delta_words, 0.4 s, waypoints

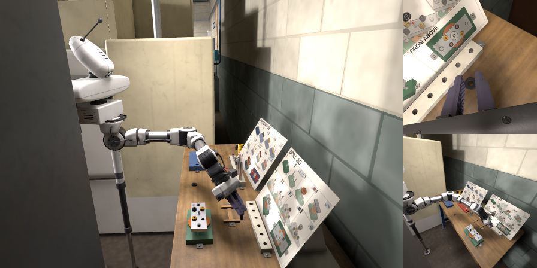R 132 577 837, 53 75 -39, -60 1 -80, 17. Camera 699, -1 32 95, 100 3 0

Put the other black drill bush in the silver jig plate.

R left 104 up 4 away 19 cw 4 close 17
